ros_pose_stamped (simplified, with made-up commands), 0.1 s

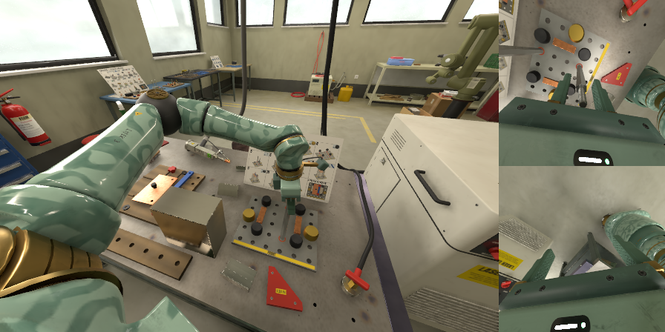R 267 -480 252, -1 0 -100, -91 42 1, 110. L 500 124 208, 6 -16 -98, -91 -40 1, 40. Base. Head 33 37. Camera 151 47 607, 67 44 -60, 55 -84 0
right_pose: {position: {x: 0.2666, y: -0.4801, z: 0.2515}, orientation: {x: 0.538, y: -0.843, z: -0.004, w: 0.005}}
right_gripper: {position: 0.1100}
left_pose: {position: {x: 0.4999, y: 0.1243, z: 0.2083}, orientation: {x: 0.835, y: -0.543, z: 0.071, w: 0.051}}
left_gripper: {position: 0.0401}
base: {forward: 0.0000, left: 0.0000, turn_left: 0.000}
head: {pan: 0.580, tilt: 0.646}

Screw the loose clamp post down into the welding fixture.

right_pose: {position: {x: 0.2667, y: -0.4801, z: 0.2516}, orientation: {x: 0.538, y: -0.843, z: -0.004, w: 0.004}}
left_pose: {position: {x: 0.4994, y: 0.1254, z: 0.2082}, orientation: {x: 0.889, y: -0.457, z: 0.006, w: 0.004}}
base: {forward: -0.0001, left: 0.0000, turn_left: 0.000}
